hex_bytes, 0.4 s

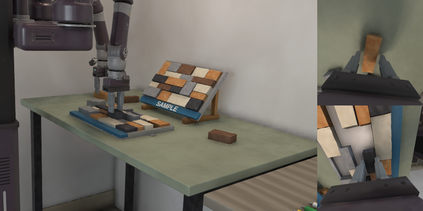R -151 353 1492, 0 100 0, -78 -1 -63, 28. L -263 369 1948, 0 100 0, 78 0 63, 55. Base. Camera 413, 1 22 98, 100 -5 0

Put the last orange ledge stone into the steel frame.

7E88158C2800800800D15801805827800800800694800800800
